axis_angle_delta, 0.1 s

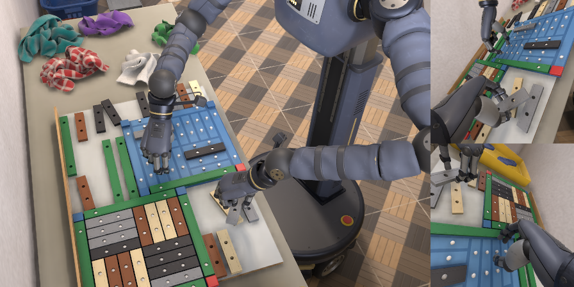R 541 -20 809, -6 -6 -100, 70 71 -9, 34, tips 15 22 124, 24 71 125, 6 71 125, -10 40 66, -21 39 60. L 465 196 813, -2 1 -100, -65 76 2, 25, tips 15 -24 125, 24 -63 126, 7 -63 125, -10 -41 62, -22 -40 56. Base. Camera 909 758 1810, -38 -56 -74, -83 56 0

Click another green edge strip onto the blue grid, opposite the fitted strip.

right position: 1.9 -1.6 0.0; rotation: 0.05 -0.03 -1.00 9.0; gripper: 3.3; thumb: 0.0 -0.1 0.0; index: 0.0 0.0 0.0; middle: 0.0 0.1 0.0; ring: 0.0 0.0 0.0; little: 0.0 0.0 0.0
left position: -0.6 -2.7 0.1; rotation: 0.03 0.05 -1.00 8.5; gripper: 0.9; thumb: 0.1 -1.3 -0.3; index: -0.1 0.5 -0.1; middle: -0.1 0.5 -0.2; ring: 0.0 -0.1 -0.2; little: 0.0 0.0 -0.2
base: 0.0 0.0 0.0
